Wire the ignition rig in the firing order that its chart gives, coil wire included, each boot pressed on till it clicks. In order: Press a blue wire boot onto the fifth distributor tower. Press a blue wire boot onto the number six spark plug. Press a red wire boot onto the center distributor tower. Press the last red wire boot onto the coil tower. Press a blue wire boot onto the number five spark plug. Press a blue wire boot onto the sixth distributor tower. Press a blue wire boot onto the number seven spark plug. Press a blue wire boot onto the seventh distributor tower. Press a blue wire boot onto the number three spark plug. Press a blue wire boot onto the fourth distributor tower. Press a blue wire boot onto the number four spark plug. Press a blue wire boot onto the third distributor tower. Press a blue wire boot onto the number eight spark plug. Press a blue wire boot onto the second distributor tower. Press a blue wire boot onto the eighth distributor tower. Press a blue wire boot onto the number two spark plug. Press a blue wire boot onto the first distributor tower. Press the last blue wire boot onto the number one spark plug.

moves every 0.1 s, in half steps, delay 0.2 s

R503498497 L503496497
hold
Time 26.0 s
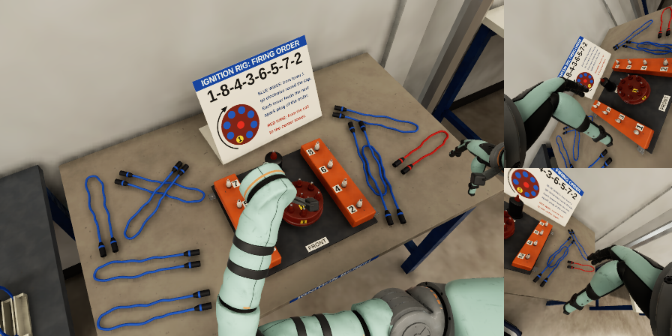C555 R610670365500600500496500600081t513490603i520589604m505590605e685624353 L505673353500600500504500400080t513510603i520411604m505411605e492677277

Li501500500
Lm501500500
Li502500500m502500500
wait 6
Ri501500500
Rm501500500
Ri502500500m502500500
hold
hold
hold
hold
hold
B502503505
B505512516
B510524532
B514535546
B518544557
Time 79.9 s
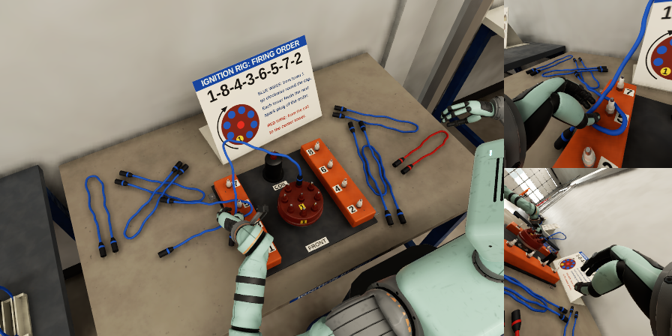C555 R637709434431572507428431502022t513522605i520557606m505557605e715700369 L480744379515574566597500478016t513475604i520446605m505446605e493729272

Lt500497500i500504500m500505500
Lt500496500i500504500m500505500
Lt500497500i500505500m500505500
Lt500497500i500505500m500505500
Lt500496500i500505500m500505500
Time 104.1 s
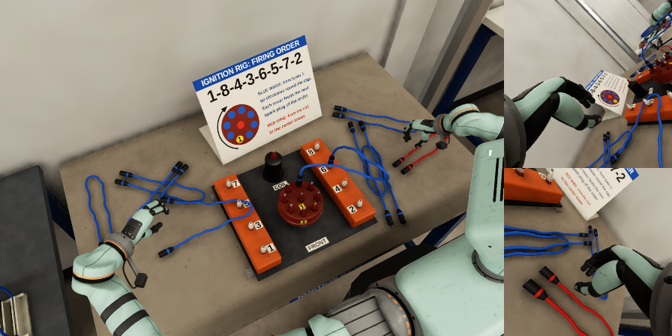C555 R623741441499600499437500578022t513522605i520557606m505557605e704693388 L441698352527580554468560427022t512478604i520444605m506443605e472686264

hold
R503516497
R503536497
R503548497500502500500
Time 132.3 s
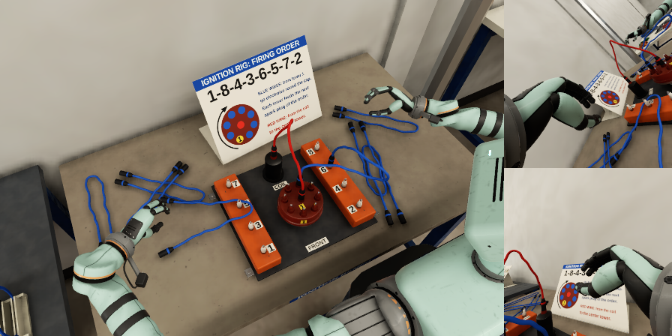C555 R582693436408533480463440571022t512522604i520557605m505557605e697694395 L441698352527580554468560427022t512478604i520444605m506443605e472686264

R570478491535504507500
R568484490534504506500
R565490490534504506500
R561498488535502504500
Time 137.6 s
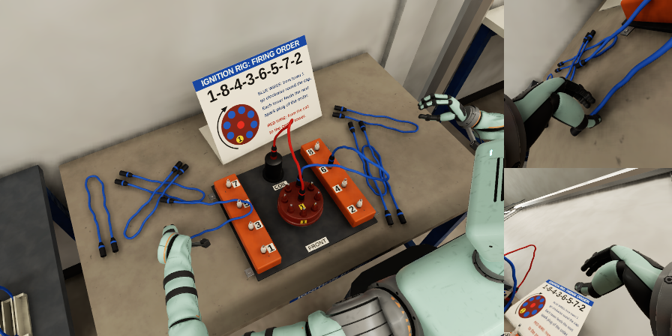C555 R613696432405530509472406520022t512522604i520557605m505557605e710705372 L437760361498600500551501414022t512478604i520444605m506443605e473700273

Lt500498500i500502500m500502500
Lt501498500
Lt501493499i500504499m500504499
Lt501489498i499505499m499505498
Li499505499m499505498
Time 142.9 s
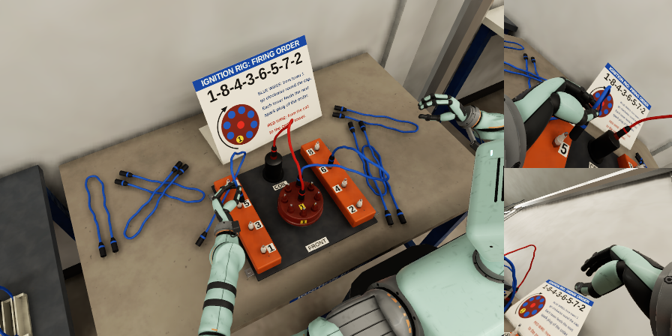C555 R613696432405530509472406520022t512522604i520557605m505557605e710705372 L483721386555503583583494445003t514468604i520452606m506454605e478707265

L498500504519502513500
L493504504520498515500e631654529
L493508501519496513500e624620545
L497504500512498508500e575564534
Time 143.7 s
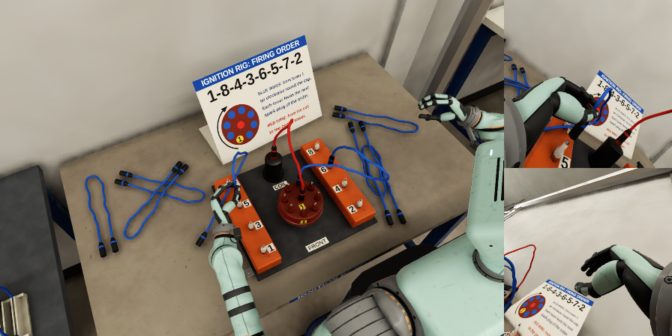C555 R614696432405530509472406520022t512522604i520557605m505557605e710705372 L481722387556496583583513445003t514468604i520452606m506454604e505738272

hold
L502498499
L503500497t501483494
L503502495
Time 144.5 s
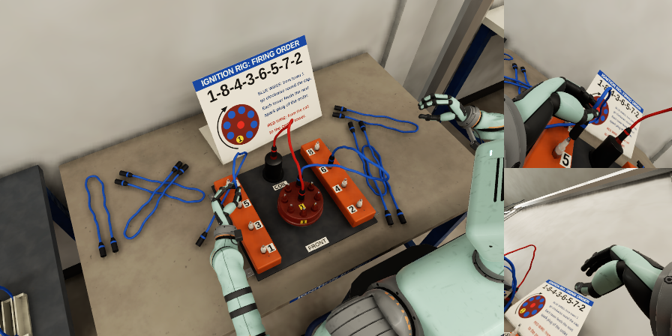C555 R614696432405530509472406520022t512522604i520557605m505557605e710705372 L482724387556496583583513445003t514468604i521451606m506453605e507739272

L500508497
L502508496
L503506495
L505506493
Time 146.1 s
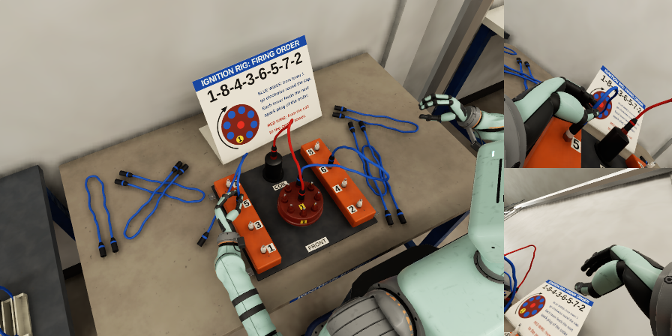C555 R614696432405530509472406520022t512522604i520557605m505557605e710706372 L483732386556495583583513445003t515468604i521451606m506452605e516744275

Lt498485494i497511496
Lm498510496
hold
hold
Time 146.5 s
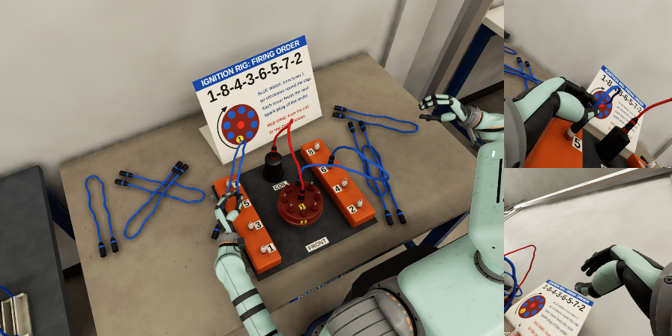C555 R614696432405530509472406520022t512522604i520557605m505557605e710706372 L483732386556495583583513445003t518467604i521451606m506452605e516744275

hold
hold
R511494491503500497500 L500504497
R525494479506500492500 L500500497t496488495i497510496m500509496
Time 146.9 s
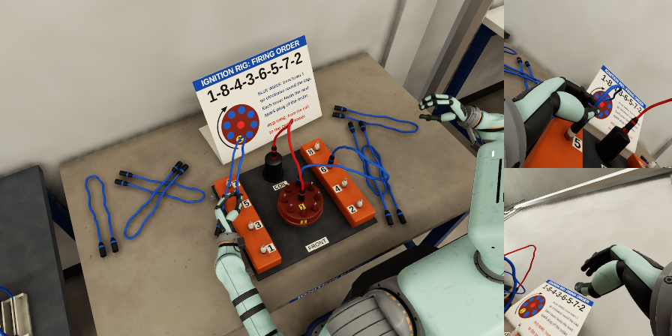C555 R614696432405530509472406520022t512522604i520557605m505557605e710706372 L483732386556495583583513445003t518466604i521451606m505452606e516744275

R530498464511498488500 Lt496499498i498502498m500500498
R531504450513496484500 L499498496t495509501i499495499m500493500
R529510444513498484500 L493482488t495512501i500493499m500491500
R523514444513498484500 L486464478t495512501i500493499m500491500
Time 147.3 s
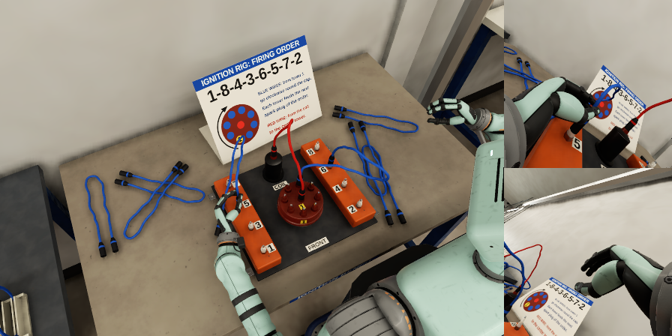C555 R620696425408538511464408513022t512522604i520557605m505557605e717699365 L483732386556496583583513445006t517468603i520449605m505450605e515743275

R520514449513496487500 L484452474t498506500i500496500m500496500
R515516459511496488500 L484452474
R509520474508498491500 L485452476
R506520485505498493500 L485452476i500501500m500501500
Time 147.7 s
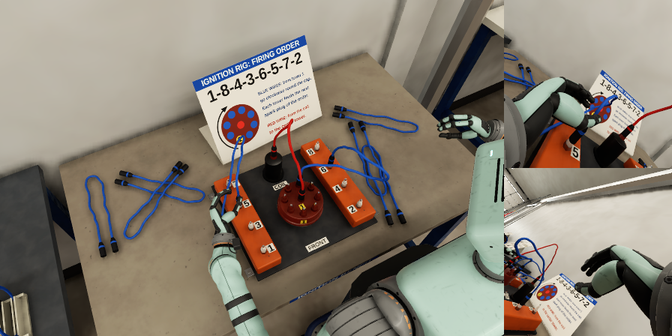C555 R625700415412546514454411505022t512522604i520557605m505557605e722694356 L480724381556496583583513445023t512479604i520443605m505443605e508739268

R504510492 L485452476
L485456476
L491470484t500499500
L498488494
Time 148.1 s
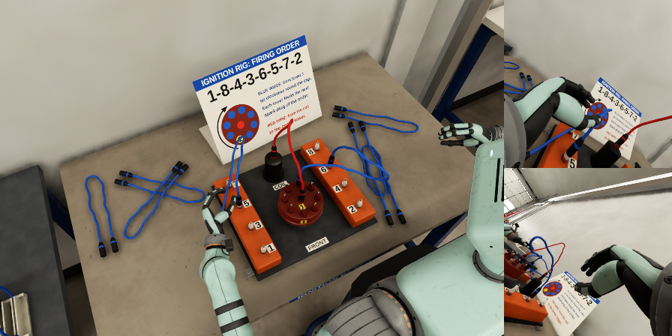C555 R626704413414548514452413502022t512522604i520557605m505557605e722694355 L477714376556496583583513445022t512479604i520444605m505443605e501733262

hold
hold
hold
hold
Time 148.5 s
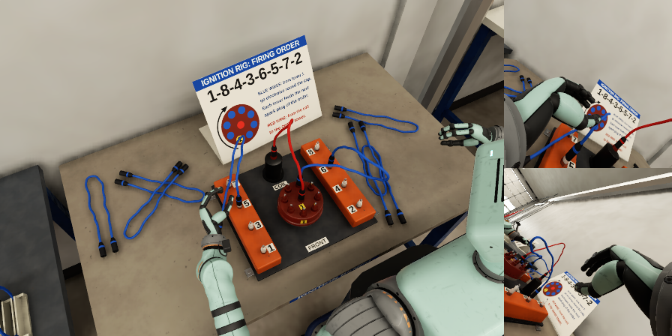C555 R626704413414548514451413502022t512522604i520557605m505557605e722694355 L476713376556496583583513445021t512478604i520444605m505443605e501732261

hold
L499498496
hold
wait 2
L500496500
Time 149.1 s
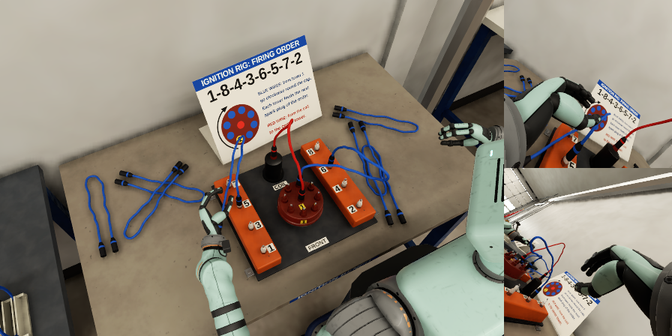C555 R626704413414548514451413502022t512522604i520557605m505557605e722694355 L476713375556496583583513445021t512478604i520444605m505443605e501732261

L500488503503496503500e493494498
L500478506509490508500e490492501
L496468508513486513500e490494503
L495460512516478516500e486492509
L490458516515470518500e482490510
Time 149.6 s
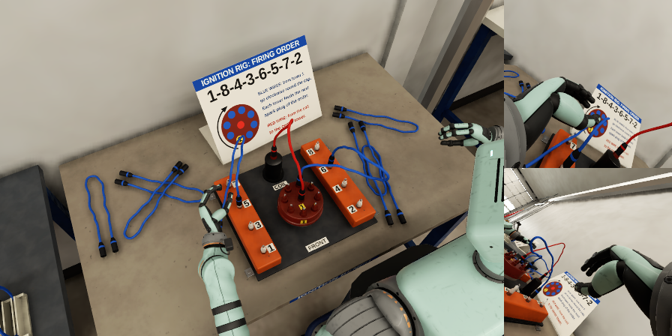C555 R626704413414548514452413502022t512522604i520557605m505557605e722694355 L475709377551494586585520451021t512478604i520444605m505444605e499731262

L486464514510462518500e481488511
L482476513500456516500e479486512
L478494511486452514500e478484514
L478516505472450513500e475482513
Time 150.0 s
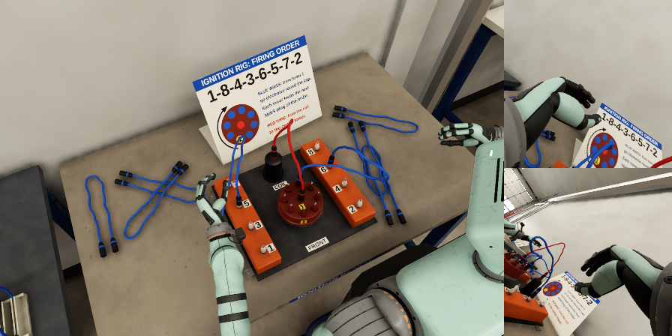C555 R626704413414548514451413502022t512522604i520557605m505557605e722694355 L471702381526494596591535478021t512478604i520444605m505444605e495728264

L483540501458452509500e475480513
L491560492444460505500e478478514
L501574483435468500500e478478511
L511582475431476498500e478480511
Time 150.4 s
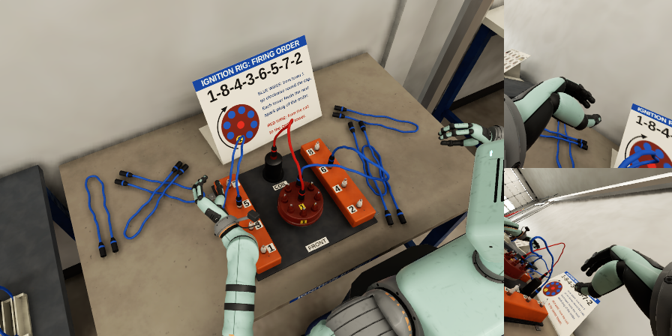C555 R626703413414548514451413502022t512522604i520557605m505557605e722694355 L466711382492524597592538498021t512478604i520444605m505444605e490724267

L518580469431486498500e479480512
L524572464436494496500e482482507
L524558464445498494500e485484507
L520542470458500496500e490488506
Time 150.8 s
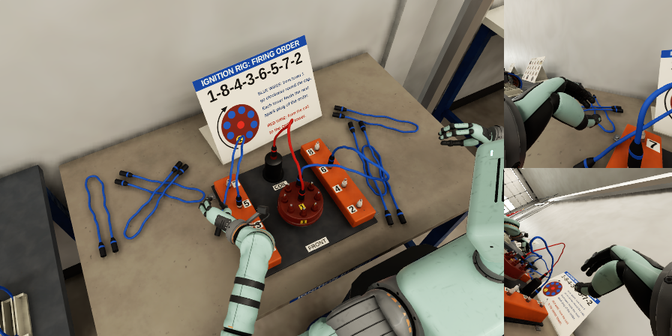C555 R626703413414548514452413502022t512522604i520557605m505557605e722694355 L470731375482567572593534491021t512478604i520444605m505444605e486720269

L513524481475502498500e494492505
L505508491e496496501
L502498496496500498500e498500501
Le498500501
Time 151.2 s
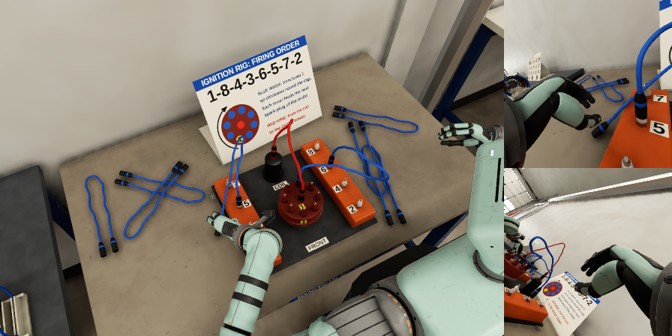C555 R626704413414548514452413502022t512522604i520557605m505557605e722694355 L473738370484581556594530484021t512478604i520444605m505444605e484719269

L499496498
L499498498
L496510508500500497500
L493524519498498491500
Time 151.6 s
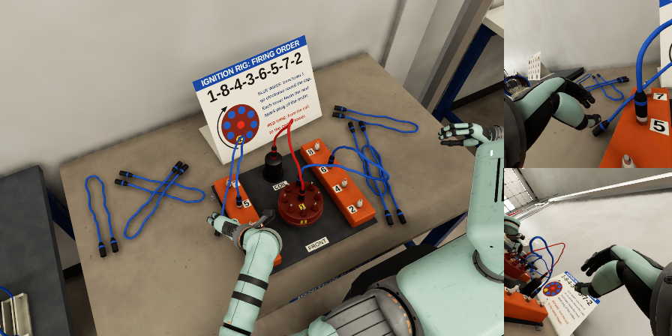C555 R626703413414548514452413502022t512522604i520557605m505557605e722694355 L473738370484582556594529484021t512478604i520444605m505444605e484719270

R499498498 L488536526495496488500
L484540531496494485500
L489540530495496488500
L494534524498498494500
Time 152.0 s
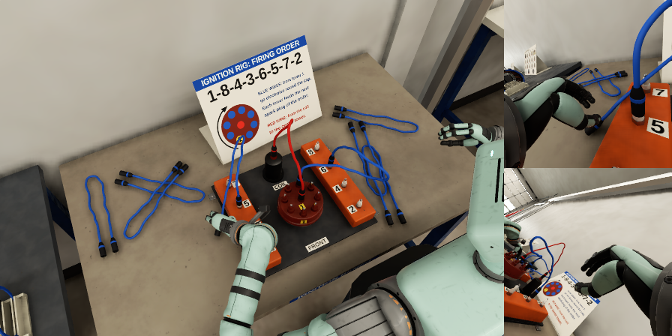C555 R626704413414548514451413502022t512522604i520557605m505557605e722694355 L471746376490584553597521486021t512478604i520444605m505444605e486722276

L497526515
L499520511
L501512507t501502501
Lt502503501
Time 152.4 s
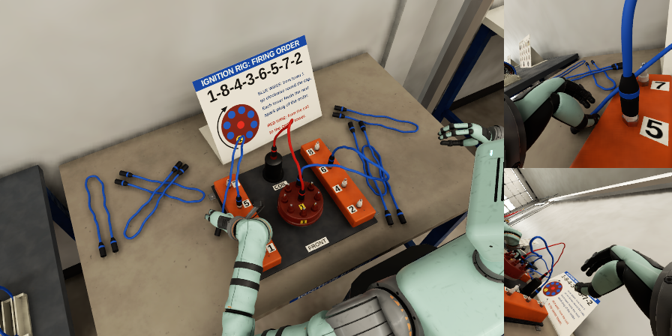C555 R626703413414548514451413502022t512522604i520557605m505557605e722694355 L469752380492585552598518487019t511475604i520444605m505444605e488725280

Lt502504501
Lt502501500m500501500
Lt502499500
Lt502495499i500502500m500503499
Lt502491498i499504499m500504499
Lt502492498i499504499m500504499
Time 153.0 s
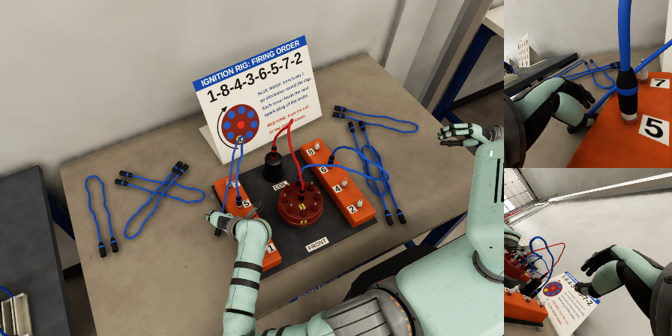C555 R626703413414548514451413502022t512522604i520557605m505557605e722694355 L469753381492585552597518486016t512473604i520444605m505445605e488725280

Lt501494498i500504499m500503499
Lt501496499m500502499
Li500502500m500502500
hold
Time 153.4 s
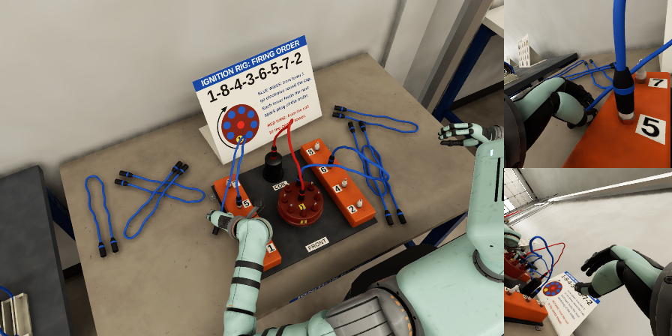C555 R626704413414548514452413502022t512522604i520557605m505557605e722694355 L470753381492585552597518486005t513466602i520449604m505449604e488725281

Lt500497500i500501500
Li500502500m500503499
Lt500496499
Li500503500m499504499
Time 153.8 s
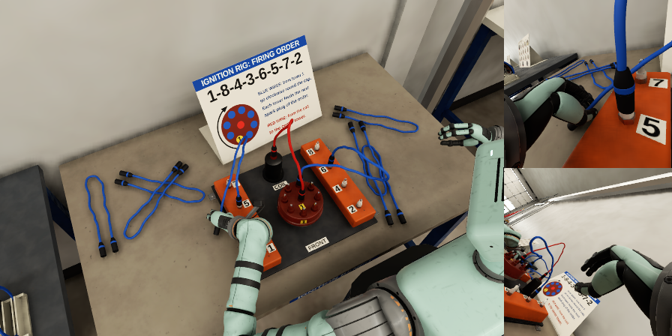C555 R626704413414548514452413502022t512522604i520557605m505557605e722694355 L470753381492585552597518486004t513465602i520449604m506449604e488725281

Lt500496499
hold
L500496497t501494498i499504499m500505499
L499482493t501488495i499507498m500508497
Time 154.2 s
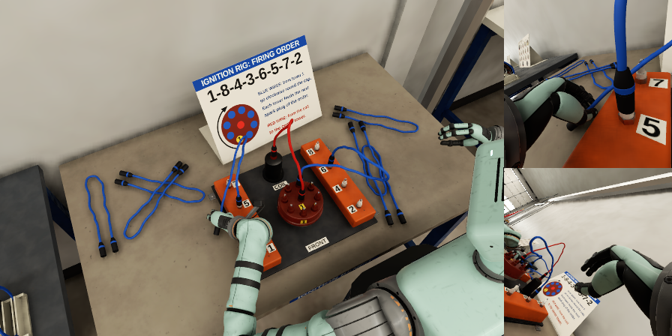C555 R626704413414548514452413502022t512522604i520557605m505557605e722694355 L470753381492585552597518486003t513466603i520450605m505450605e488725281

L501464489t501487495
L508448485510494499500t501486494i499507497
L516436482520484499500
L526434481526480499500
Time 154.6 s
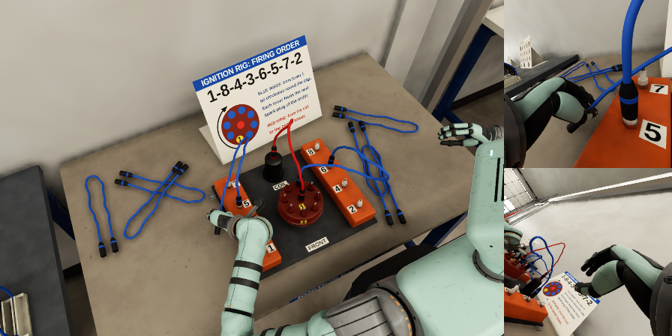C555 R626704413414548514452413502022t512522604i520557605m505557605e722694355 L470746379491583554598518489001t513465603i520451605m505451605e486723279

L537438482528478500500m500507497
L545444486530478498500
L551448486530480498500
L557452486531480497500
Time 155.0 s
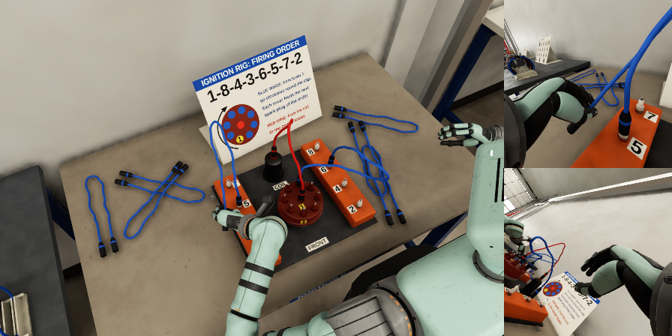C555 R626704413414548514452413502022t512522604i520557605m505557605e722694355 L477733376482571568598518508001t513465603i520450605m506451604e488725279

L561456488531480497500
L565460487531480497500
L569464489533482499500
L575468490533484499500
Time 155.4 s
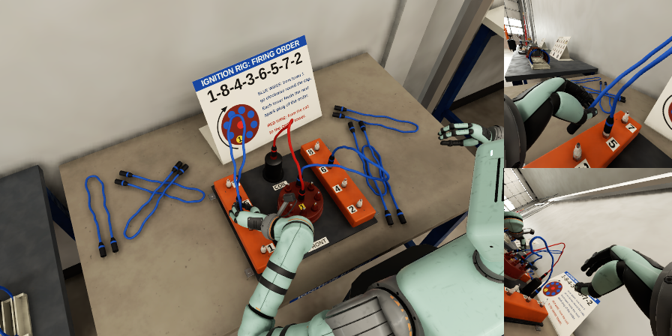C555 R626704413414548514451413502022t512522604i520557605m505557605e722694355 L490723373472554579596511526001t513465602i520450604m506451604e496732284

L579470491533484499500
L584470495534486500500
L588472499535488502500m499507497
L590472505534490503500t501487495
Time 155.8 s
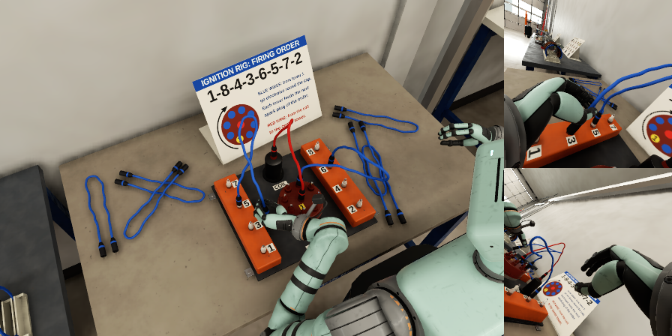C555 R626704413414548514451413502022t512522604i520557605m505557605e722694355 L507716372463533587592502539001t513465602i520450604m506451604e515744291

L591472515534492506500
L587472529531496508500
L579470544526498509500
L560472556518498506500
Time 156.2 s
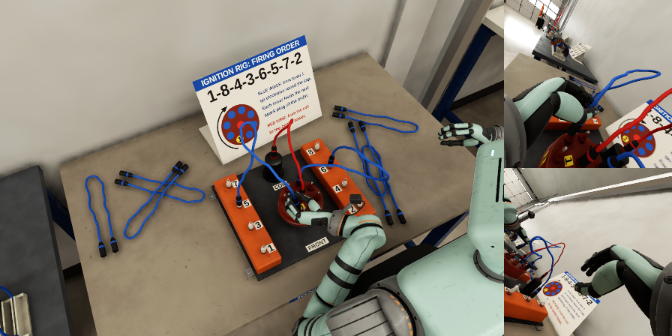C555 R626704413414548514452413502022t512522604i520557605m505557605e722694355 L526709376456510589590496544001t513464603i520450605m506451604e533747299

L543476563508500504500e526482572
L525490558
L509506548
L500518528
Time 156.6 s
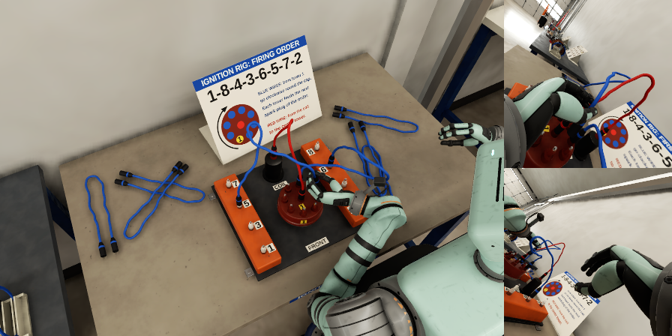C555 R626704414414548514452413503022t512522604i520557605m505557605e722694355 L537705391455501589589495545001t513464603i520450605m506451604e540744313

L499524508
L499518498
hold
hold
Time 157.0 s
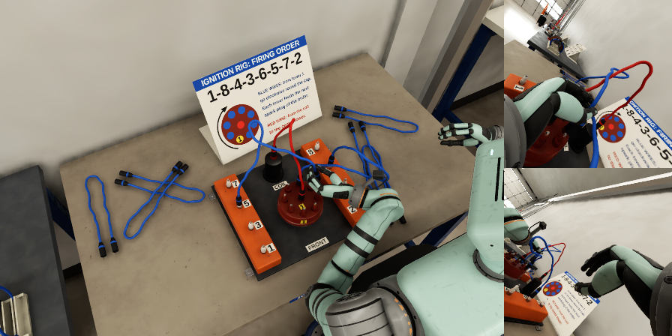C555 R626704413414548514452413502022t512522604i520557605m505557605e722694355 L537710393455501589589495545001t513464603i520450605m506451605e538743315

hold
hold
hold
hold
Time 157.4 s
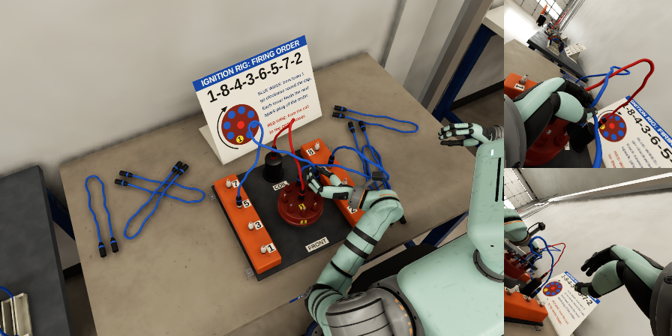C555 R626704413414548514452413502022t512522604i520557605m505557605e722694355 L537710394455502590589495545001t513464603i520450605m506451605e538743315

L500500500497500513500
L501502502495500525500
L501502502493500529500
L501502502493500526500
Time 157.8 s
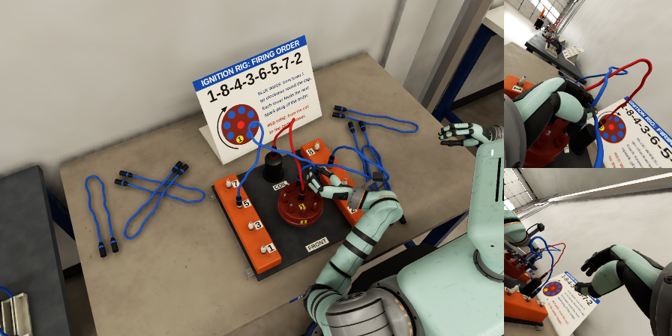C555 R626704413414548514452413502022t512522604i520557605m505557605e722694355 L537710394455499589589504545001t513464603i520450605m506451605e536743314

L500502500496500517500
hold
hold
hold
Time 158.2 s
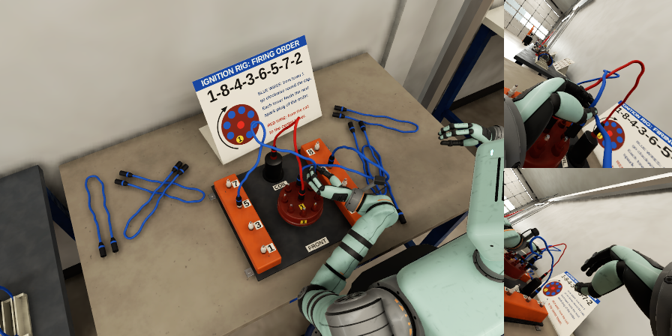C555 R626704413414548514452413502022t512522604i520557605m505557605e722694355 L537711395456497590588517544001t513464603i520450605m506451605e534743314

hold
L497498497
L497500497t501488495
L497504497
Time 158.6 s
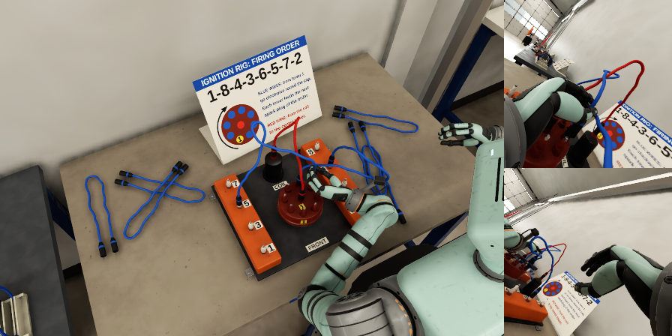C555 R626704413414548514452413502022t512522604i520557605m505557605e722694355 L537711395456497590588517544001t513464603i520450605m506451605e534743314

L497508497
L497508497i499508498
L500508497
L500508497
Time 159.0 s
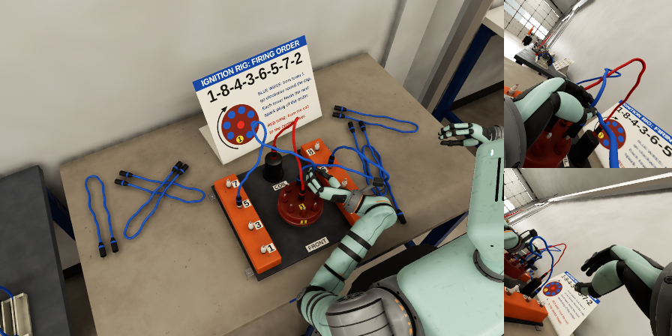C555 R626704413414548514452413502022t512522604i520557605m505557605e722694355 L537713394456497590588517544001t513464603i520450605m506451604e533743313

L499508496500500503500
L500508494500500506500
L500508494500500506500e490498498
L500508494498500504500e490498498
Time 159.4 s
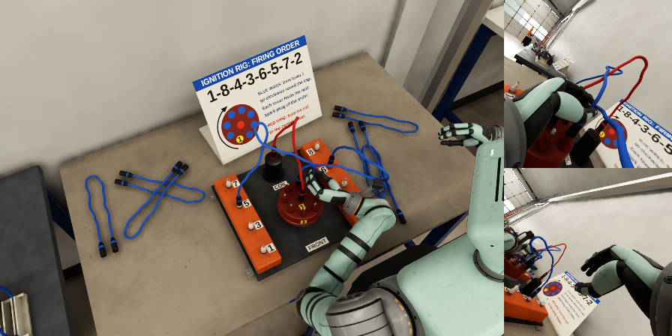C555 R626704413414548514452413502022t512522604i520557605m505557605e722694355 L537715394456496590588519544001t513465603i520450605m506452605e533744312

L500508494498500504500
L500508497
L500510497m499507497
L499512498
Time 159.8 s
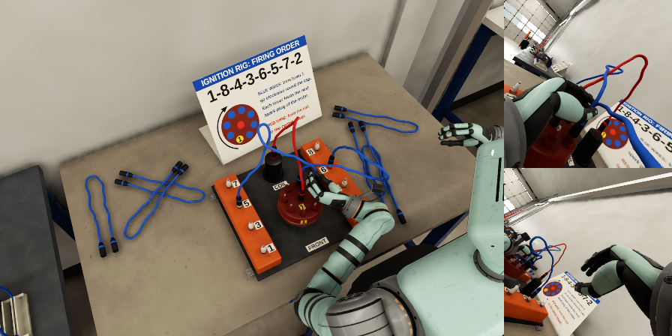C555 R626704413414548514452413502022t512522604i520557605m505557605e722694355 L537718394456495590587522544001t514465603i520450605m506451605e531743312

L499510498
L497512497
L497514497
L499516498
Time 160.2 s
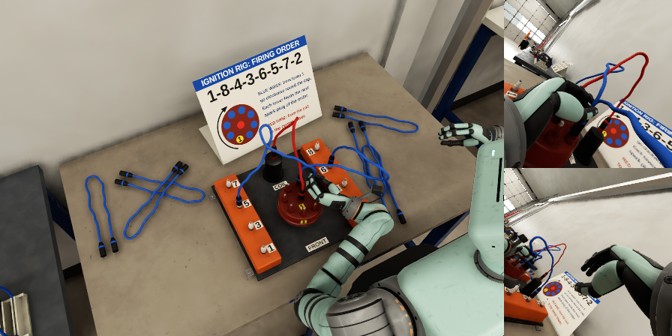C555 R626704413414548514452413502022t512522604i520557605m505557605e722694355 L538719394456495590587522544001t515464603i520450605m505451605e531744311

L499518498i498509497
L499516498
Lm500508496
hold
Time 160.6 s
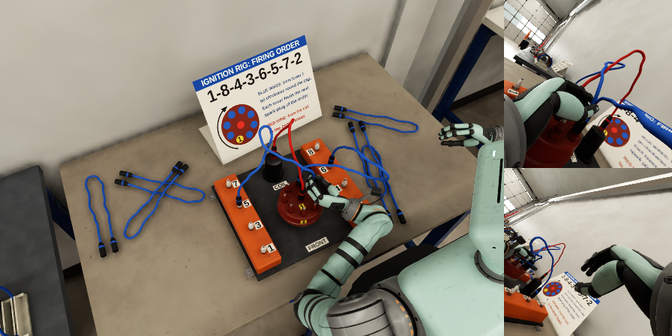C555 R626704413414548514452413502022t512522604i520557605m505557605e722694355 L537721394456495590587522544000t519461602i520448606m505451605e531744311

L499510498t495491496
hold
L499504498
L499490498
L499480498
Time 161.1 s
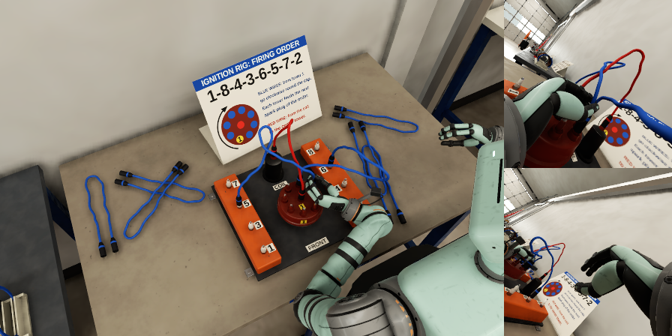C555 R626704413414548514452413502022t512522604i520557605m505557605e722694355 L537721394456495590587522544000t520461602i520448606m506451605e531744311

L499472498
L500464494
L502462493m499507497
R500496494 L500472494
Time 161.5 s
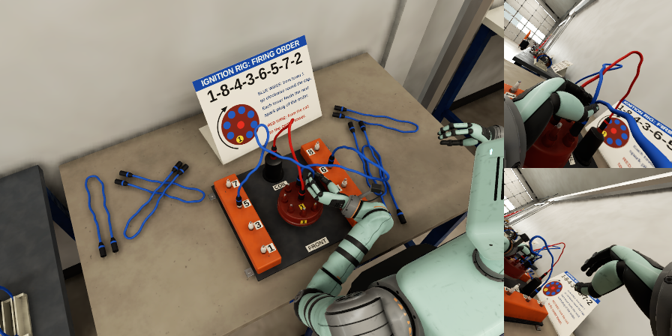C555 R626704413414548514452413502022t512522604i520557605m505557605e722694355 L537715394456496590587522544000t519461602i519449606m506452604e532744311

L499486498
hold
Lt495493497i500509497m499504498
Lt495498499i500506498m499502499
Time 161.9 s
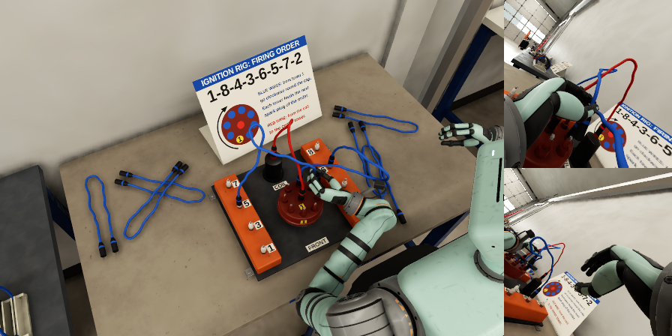C555 R626704413414548514452413502022t512522604i520557605m505557605e722694355 L537713394456496590587522544000t519461602i519449606m506453604e532743312

Lt494500500i500505498m500501499
hold
hold
Lm500501500
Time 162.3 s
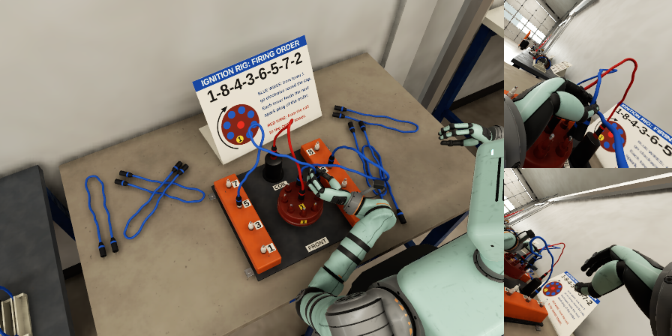C555 R626703413414548514452413502022t512522604i520557605m505557605e722694355 L537713394456496590587522544000t519463602i520449605m505453604e532743312

hold
hold
hold
hold
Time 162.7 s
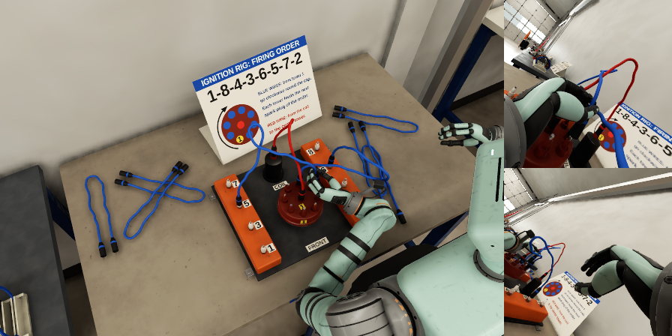C555 R626704413414548514452413502022t512522604i520557605m505557605e722694355 L537713394456496590587522544000t518463602i519450605m505453604e532743312

hold
hold
hold
L494500500
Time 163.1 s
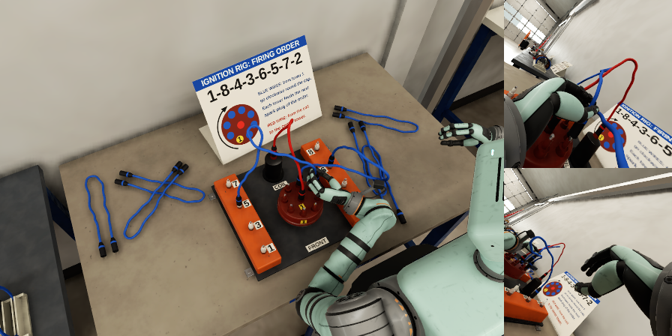C555 R626704413414548514452413502022t512522604i520557605m505557605e722694355 L537713394456496590587522544000t518463603i519450605m505454604e532743312

L488502502
L487502503
L487502503
hold
